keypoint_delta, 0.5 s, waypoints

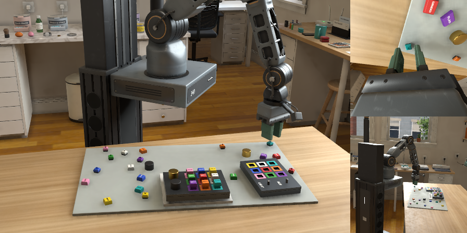R 307 541 1178, 0 100 0, -80 0 -59, 28. Base. Camera 1392, 0 38 92, 100 -1 0

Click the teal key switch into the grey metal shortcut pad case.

R500532501500499500500500500 B500500500
